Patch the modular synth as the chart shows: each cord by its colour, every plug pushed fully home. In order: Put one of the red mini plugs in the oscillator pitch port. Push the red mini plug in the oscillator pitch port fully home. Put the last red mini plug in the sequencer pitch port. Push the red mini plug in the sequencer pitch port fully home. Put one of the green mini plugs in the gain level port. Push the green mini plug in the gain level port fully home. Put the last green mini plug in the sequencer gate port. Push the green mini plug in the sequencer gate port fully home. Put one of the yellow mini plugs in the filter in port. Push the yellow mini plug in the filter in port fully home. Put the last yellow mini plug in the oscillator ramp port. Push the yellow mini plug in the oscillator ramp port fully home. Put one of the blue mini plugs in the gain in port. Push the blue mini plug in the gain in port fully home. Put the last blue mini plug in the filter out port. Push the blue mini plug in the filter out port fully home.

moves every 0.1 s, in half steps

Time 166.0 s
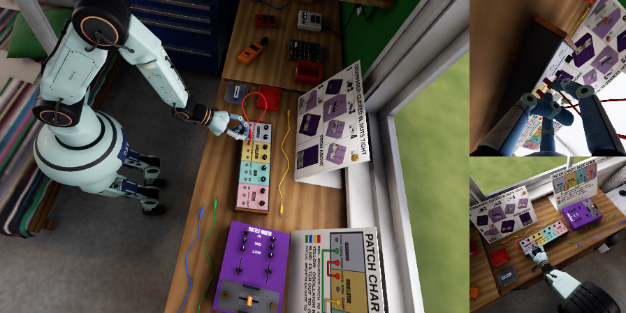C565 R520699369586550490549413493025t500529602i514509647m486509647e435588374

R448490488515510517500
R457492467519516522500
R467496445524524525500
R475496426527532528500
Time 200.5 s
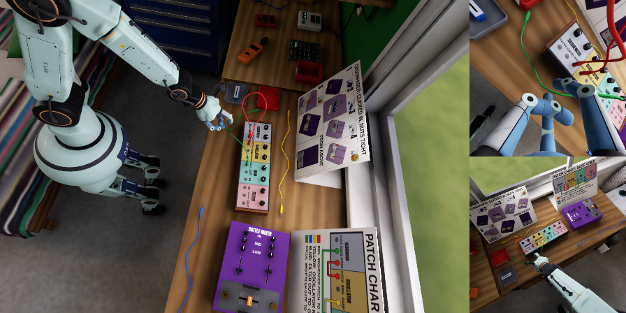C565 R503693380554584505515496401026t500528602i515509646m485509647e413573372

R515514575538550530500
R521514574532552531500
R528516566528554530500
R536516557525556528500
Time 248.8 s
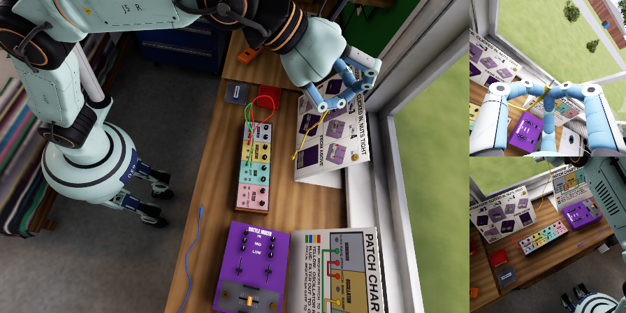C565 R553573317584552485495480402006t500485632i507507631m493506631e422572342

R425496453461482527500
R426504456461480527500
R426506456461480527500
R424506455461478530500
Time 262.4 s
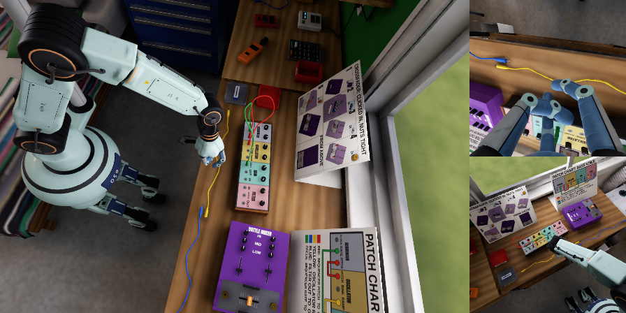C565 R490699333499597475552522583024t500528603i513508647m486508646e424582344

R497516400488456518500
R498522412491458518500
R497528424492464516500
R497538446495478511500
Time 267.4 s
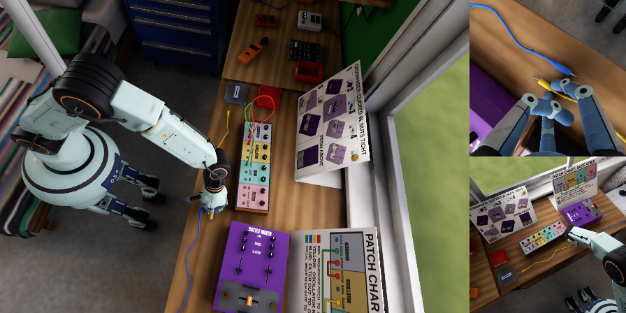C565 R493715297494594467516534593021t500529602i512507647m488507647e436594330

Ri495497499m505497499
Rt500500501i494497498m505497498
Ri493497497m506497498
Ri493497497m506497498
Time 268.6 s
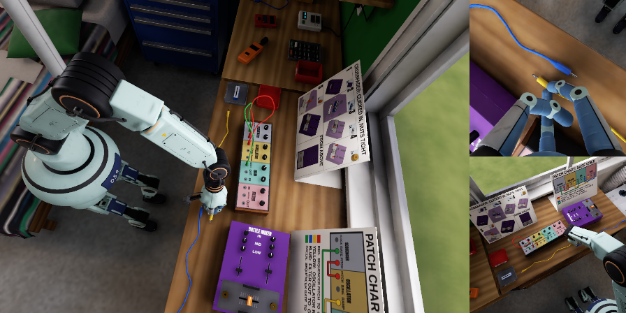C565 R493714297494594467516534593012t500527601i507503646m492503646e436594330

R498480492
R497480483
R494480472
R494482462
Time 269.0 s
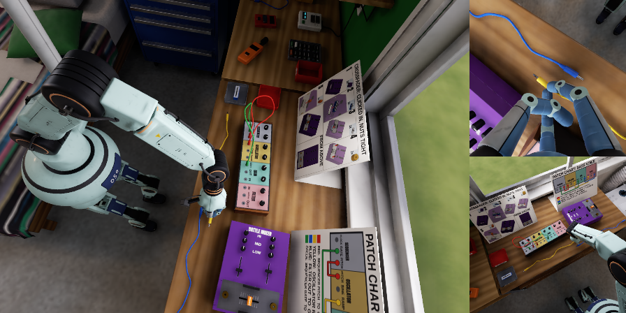C565 R492710292494594467516534593012t500527601i507503646m493503646e434592329

R492484457
R491484456
R491482451
R491482451
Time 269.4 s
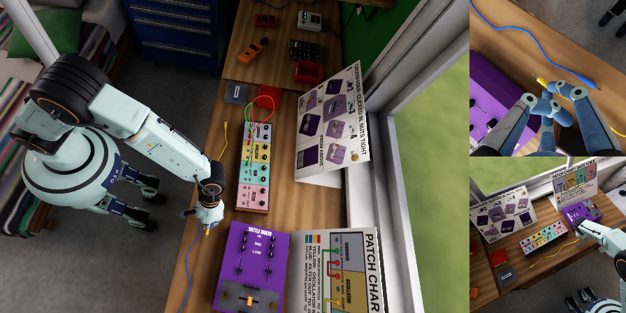C565 R490706282494594467516534593012t500527601i507503646m493503646e432591325

R495488468
R499496490497500501500
hold
hold
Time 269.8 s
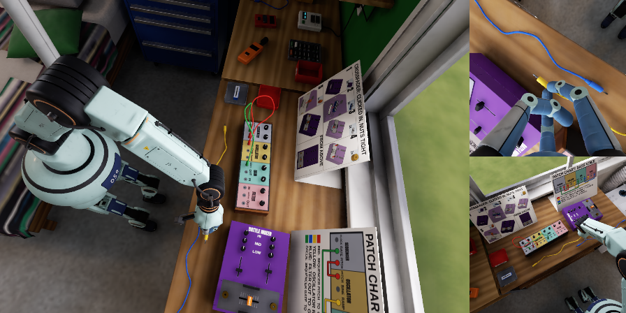C565 R490705279494594466516535592012t500527601i507503646m493503646e431591323

hold
R506488516506514476500
R513478535510528452500
R511472541515536445500
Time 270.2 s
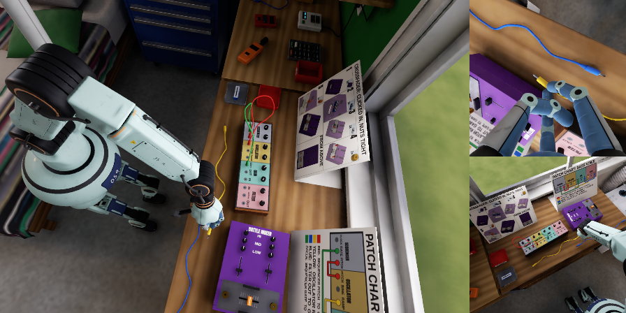C565 R492702284512595470536524590012t500527601i507503646m493504646e426586325

R513474542516536446500
R514474540520536448500
R514476540523534450500
R511482534522528459500
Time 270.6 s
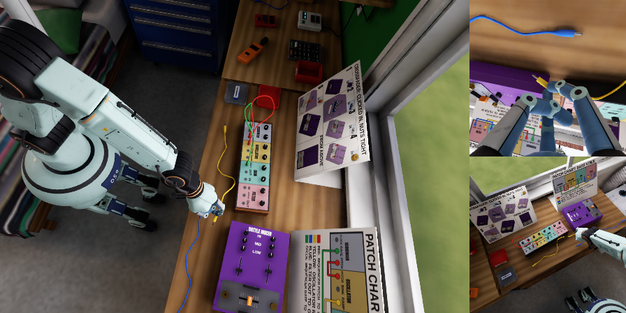C565 R496696293540589477562493578012t500527601i507503646m493504646e416578329

R510488525517520470500
R510490521514518476500
R509490523514518476500
R511486534522522467500
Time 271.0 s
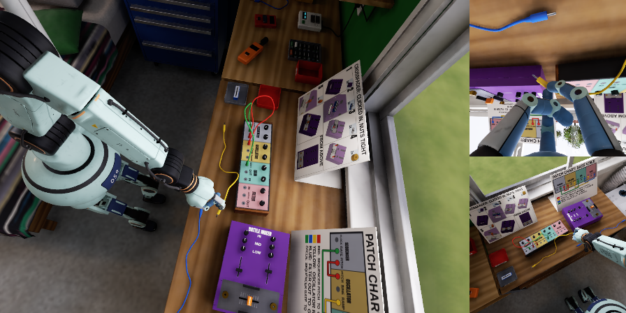C565 R499693297554582480569470566012t500527601i507503646m493504646e412576330

R515482546533528457500
R520480554541532453500
R521480555546532451500
R524482554549530451500
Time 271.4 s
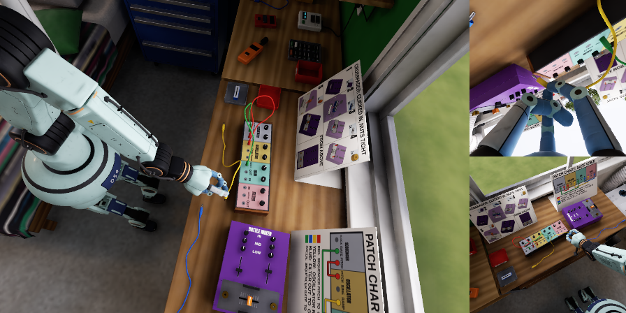C565 R504688309576563486564430533012t500527601i507503646m493504646e411575332

R530486553551528452500
R539496542547522457500
R548506532540516464500
R549512516526510479500
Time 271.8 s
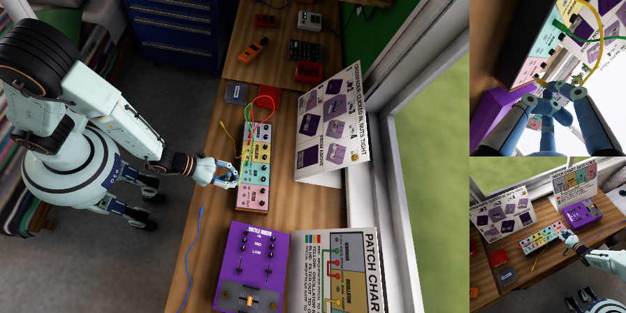C565 R513687317590543490543410497012t500527601i507503646m493504646e420580332

R541514503510504492500
R526510498
hold
hold
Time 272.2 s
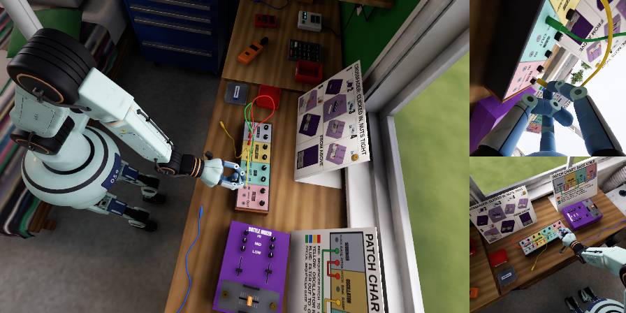C565 R518689317590542490541409495012t500527601i507503646m493504646e425584332

hold
hold
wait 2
R501508498512506503500
R504516498523512505500
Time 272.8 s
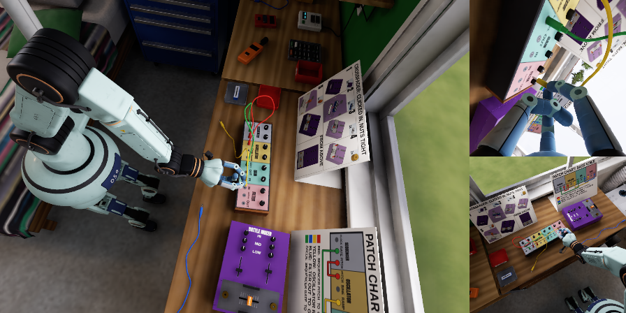C565 R518689317590543490542410491012t500527601i507503646m493504646e425584331

R504518498523512505500
R503516499516510505500
R500512500508504503500
R500508500
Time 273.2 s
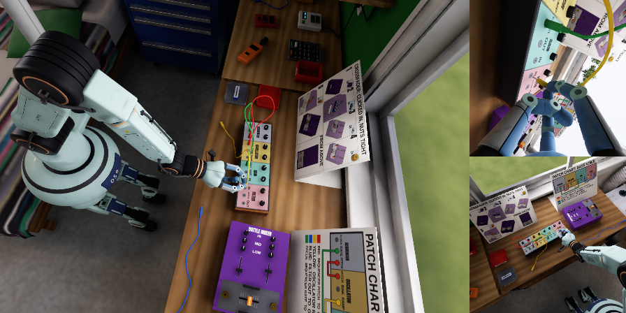C565 R519693317588547489544413477012t500527601i507503646m493504646e427585331

R501508498502500501500
R500508500
R500508500
R500508500
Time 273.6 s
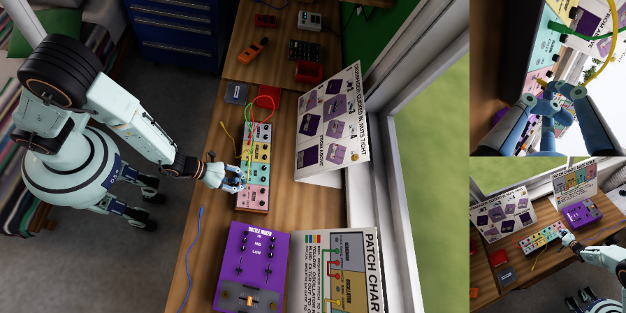C565 R519694317587547490544413476013t500527601i507503646m493505646e428586331

R500506500
Rt500501499m507498496
Rt500500497
Rt500500498
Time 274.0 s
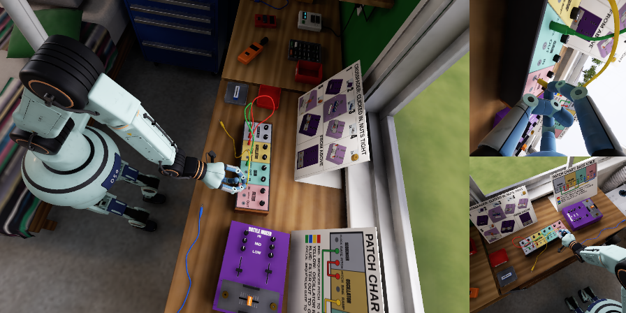C565 R519695317588547490544413476014t500527599i507504646m493506646e428586331

Ri492498496m508497496
Rt500500499i493498497
Ri494499497
hold
Rt500500501i504502500m496502500
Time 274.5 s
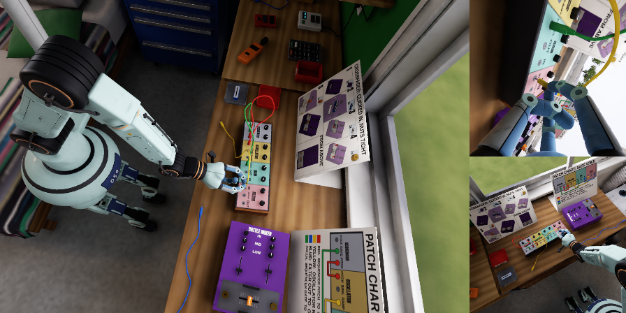C565 R519695317588547490544413476014t500527598i508504646m493506646e428586331

hold
Rt500501502
Rt500500501i503502500m496501500
Rt500499498i504503500m495501500
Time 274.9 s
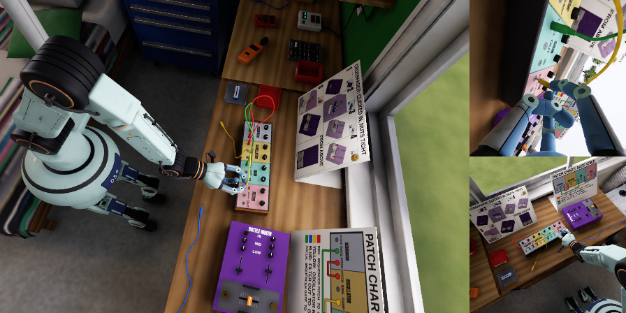C565 R519695317587547490544414476019t500528600i511506646m489508646e428587331

Rt500499499
Rt500499499i503502501
Rt500500499
Rt500500499
Rt500501500
Rt500500501
Rt500501502
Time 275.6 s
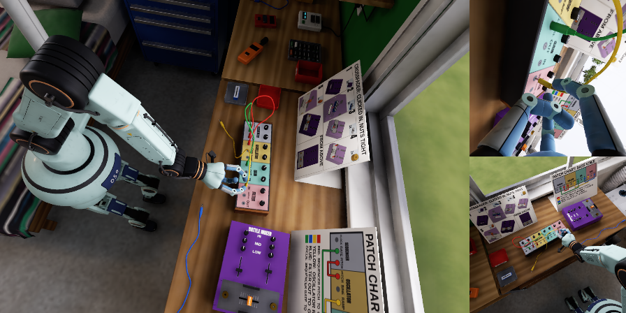C565 R519695316587547490544414476025t500527598i515508647m485509646e428587331

hold
R500500500498500499500t500501504
R500502500490494501500
R500502500481490504500
R503500499478490505500
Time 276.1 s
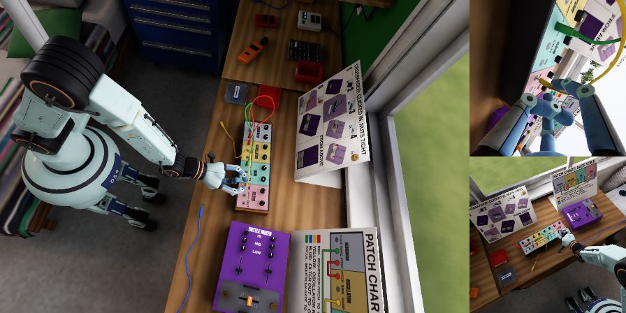C565 R519696316587548490546413485026t500528602i515508647m485509646e428587331

R507500500481490504500
R510500499
R512500500
hold
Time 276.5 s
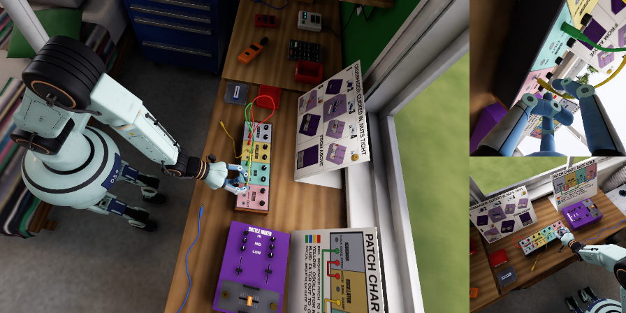C565 R520696316587548489548412494025t500528602i515508647m485509646e429587331

hold
R500500500
hold
hold
Ri490495499m509494499
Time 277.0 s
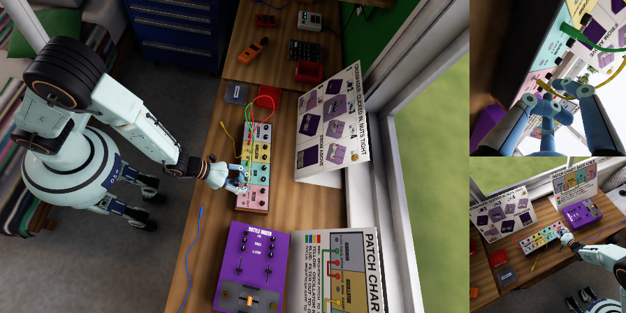C565 R521696317587548489548412494025t500528602i515508647m485509646e429587331

hold
hold
Ri492495497m508496498
Ri489494494m512494495
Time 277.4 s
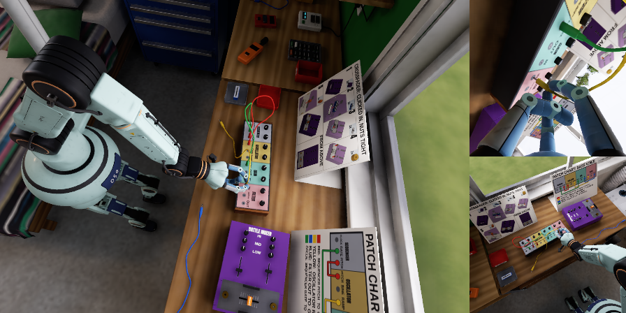C565 R521695317587548489548412494018t500528602i510505648m490505647e429587331

Ri485492492m516493493
Rt500500499i482491489m517492491
Ri479493487m520493488
Rt500500499i478496487m521495488
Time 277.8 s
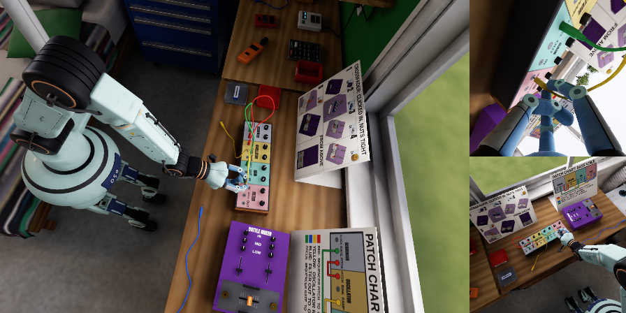C565 R521695316587548489548412494015t500528602i509501647m491502647e429587331

R500504500
hold
hold
R498506499
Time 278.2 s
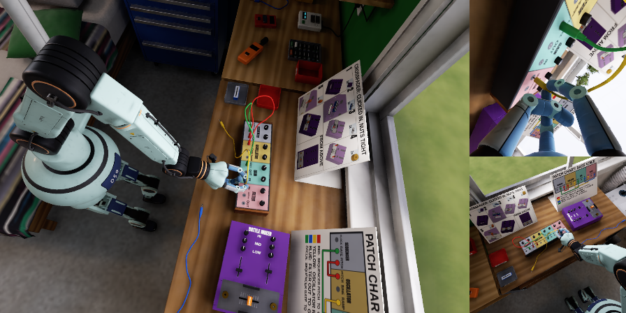C565 R521695316587548489548412494014t500528601i509501646m491502647e429587331

R496510499
R496512499
R498514499
R498516499i495501498m506500496
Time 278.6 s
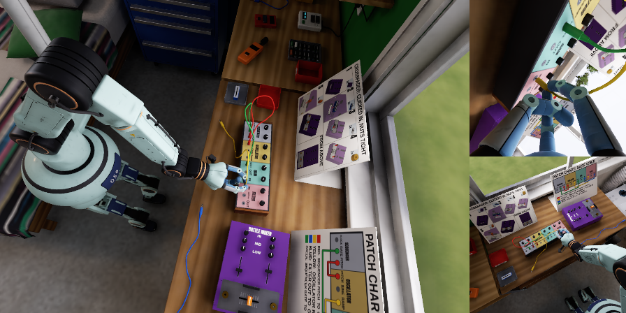C565 R520697316587548489547412494015t500528601i508504647m491504648e430588331

R498518499t500500499i492500496m508499494
R500520500i489498494m510498493
R500518500i486492492m514492491
Rt500500501i485487490m516487489
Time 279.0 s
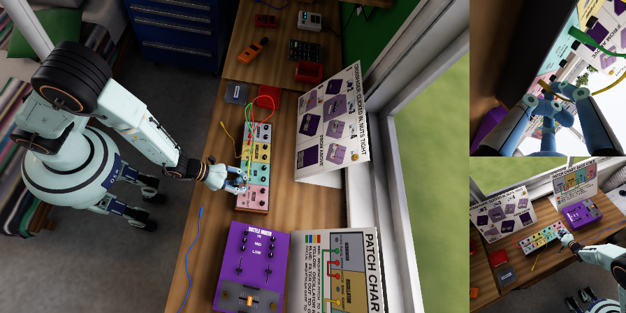C565 R520699316587548489547412494019t500528600i509509647m490508647e431589330

Rt500500502i486484490m515486490
hold
hold
Ri506504500m494504500
Ri509506499m491506499
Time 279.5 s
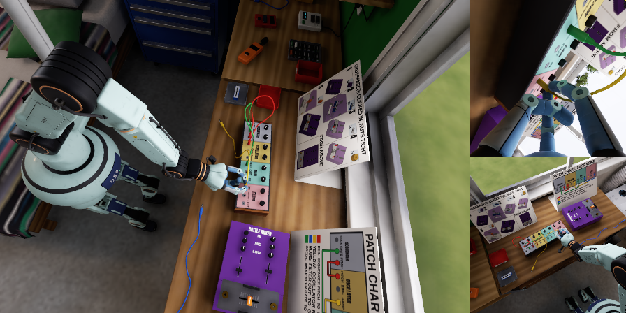C565 R520698316587547489547412494018t500528602i509506647m490506646e431589330

Rt500500499i509506499
Ri508504499m493504499
R500500500t500500499i501500501m499500501
Ri498498501m502498501
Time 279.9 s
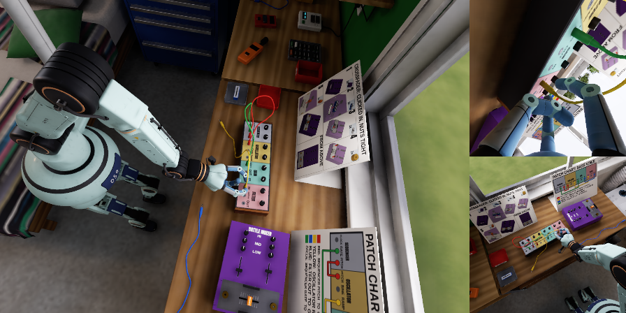C565 R520700316587548489548412494032t500528601i518512645m481511645e432590330

Ri496497501m504497501
Rt500500501
hold
Rt500500501
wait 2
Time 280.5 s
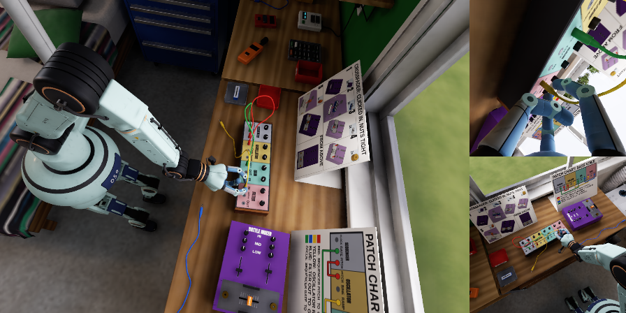C565 R520700316587548489548412494026t500528602i515509647m485509646e432590330

R476498503
R453496505
R445496507
R442496508
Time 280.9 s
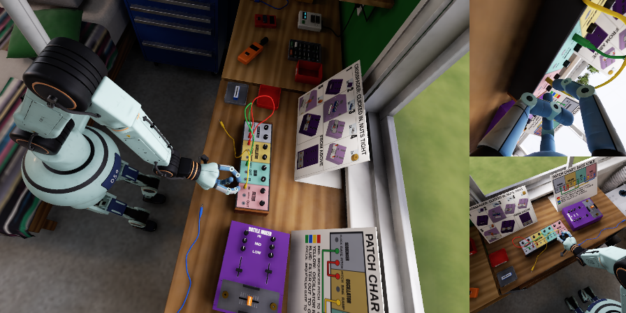C565 R513699317587548489548412494026t500528602i515509647m485509646e429587331

R443494510
R441492516
R444488523507504504500
R450484529514508512500
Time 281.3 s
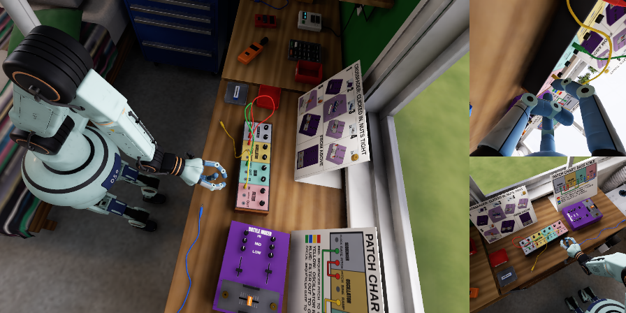C565 R499697321586550489549413492026t500528602i515509647m485509646e423582332

R464484544525512521500
R480490556535518528500
R498494565543526533500
R512496573549530539500
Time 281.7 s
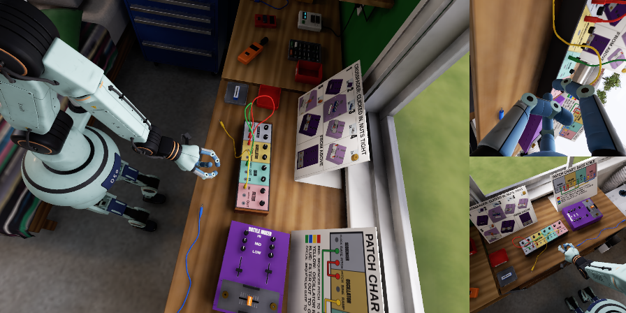C565 R494695332574567493561429464026t500528602i515509647m485509646e411574339

R518500574549532542500
R518502574548534544500
R519506570542534545500
R519508565540534545500
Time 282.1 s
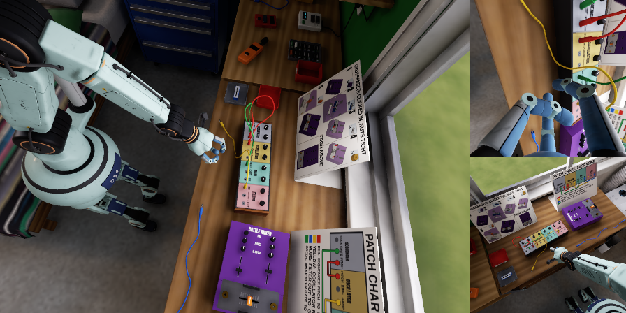C565 R496696347552585503564463432026t500528602i515509647m485509646e411574342

R518510564536536547500
R517512561533534548500
R516516559532534550500
R517522554531532551500
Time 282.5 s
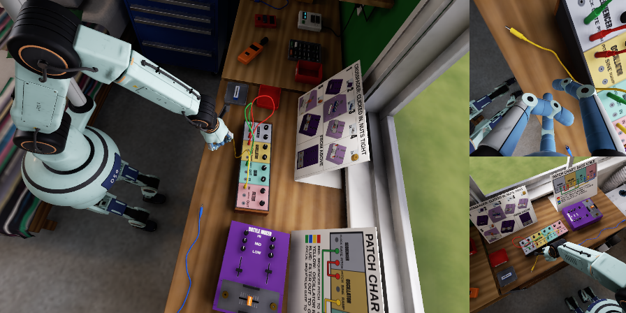C565 R499699362522596517548505412026t500528602i515509647m485509646e423581345

R516530549525528550500
R516538541521524545500
R511542534513514528500
R508540524
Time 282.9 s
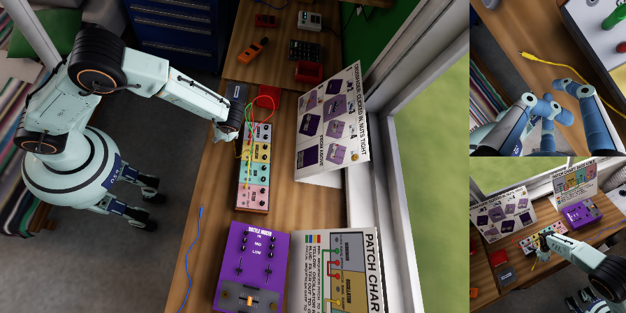C565 R502707373492594533522534409026t500528602i515509647m485509646e438595346

R503524514
hold
R500500500
hold
hold
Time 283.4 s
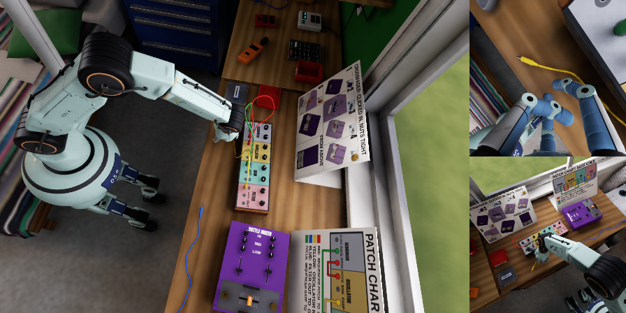C565 R502710375492594533522534409026t500528602i515509647m485509646e440597347

hold
hold
R501504517500492500500
R500506536500484500500
R500506543500480500500
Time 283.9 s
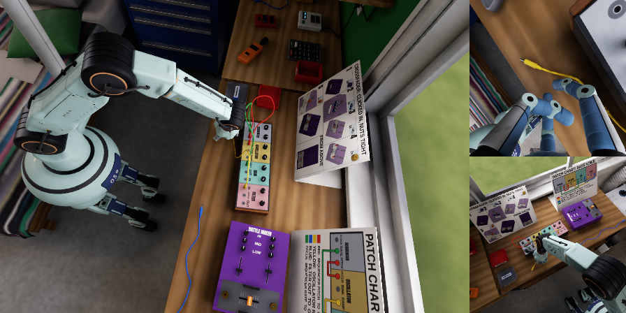C565 R502710379490594533527534410026t500528602i515509647m485509646e441598349

R500506540500480500500
R501508534500482500500
R501508532500486500500
R500512526500492500500
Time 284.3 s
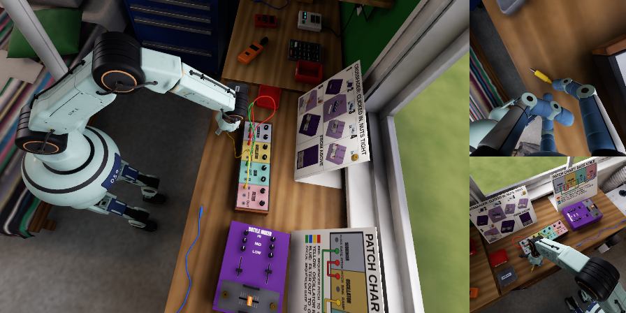C565 R502712387485594531539534415026t500528602i515509647m485509646e443601353

R498514521501496498500
R497516512
R496514507
R498508503
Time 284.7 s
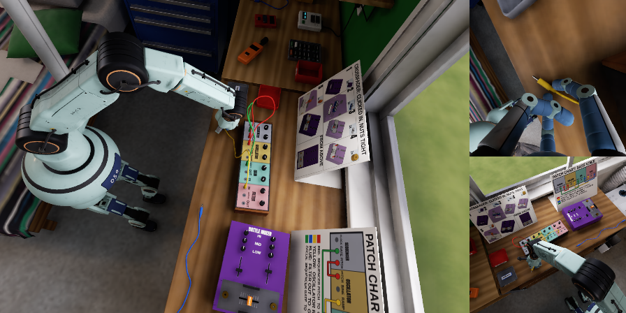C565 R502715390486594531541534415026t500528602i515509647m485509646e444603355

hold
Ri501500500
hold
Ri502500500
Ri501500500
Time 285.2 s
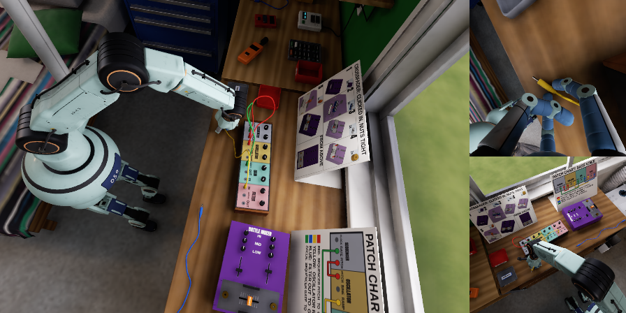C565 R502715390486594531541534415026t500528602i516508646m485509646e444603355

hold
Ri499500500
Ri496498500m504498500
hold
Ri496498500m504498500
Ri495497499m505497499
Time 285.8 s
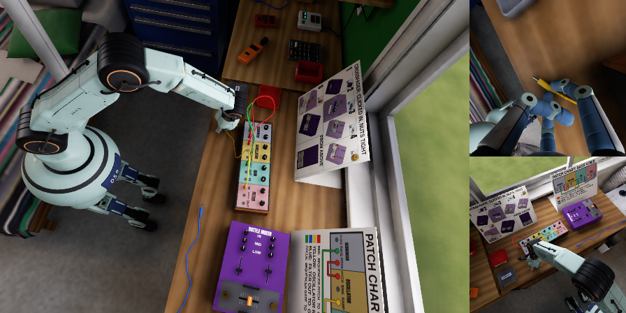C565 R502715390486594531541534415021t500528602i512507647m488507646e444603355

Ri495497499m505497499
Ri494497498m505497498
Ri494497498m506497498
Rt500500499i494497498m506497498
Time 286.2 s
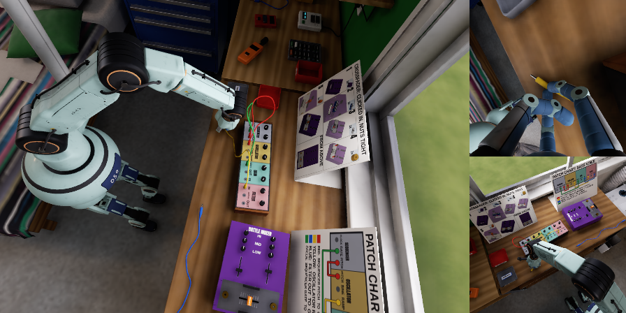C565 R502715390486594531541534415013t500528602i507503646m493503645e444603355

Rt500499499i493498497m506497497
Ri492498496m508498496
Rt500499499i490499495m509498495
Rt500499498i490500495m510500495
Rt500500498i489501495m511501495
hold
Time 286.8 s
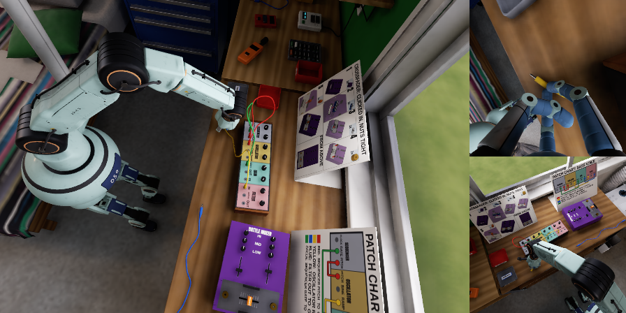C565 R502715390486594531541534415011t500527599i506503646m493503646e444603355

R500494500
R500484500i492500496m508500496
R497478501t500500501m508499496
R494472498
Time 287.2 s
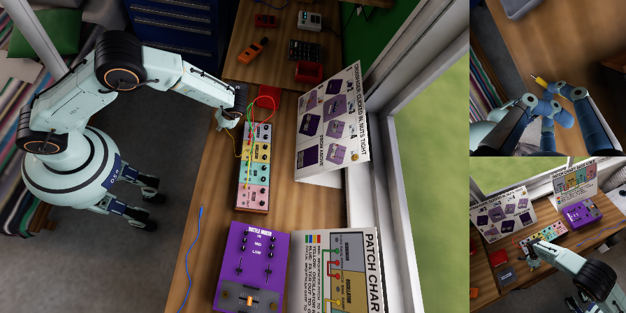C565 R501712390486594531541534415012t500527599i506504646m493504646e442601355

R488464497t500499498
R483462496t500499499
R487474498t500499498
R496492499501498503500
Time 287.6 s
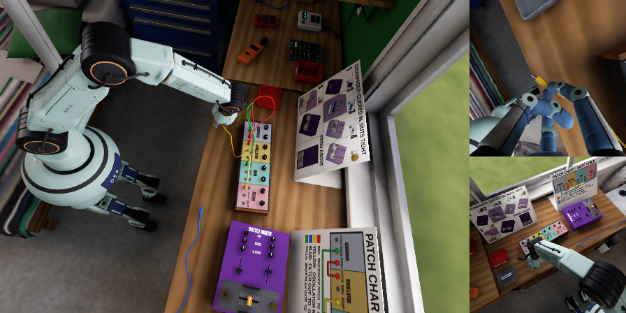C565 R498705390486594531541534415012t500526598i506504646m493504646e438596354

hold
hold
hold
hold
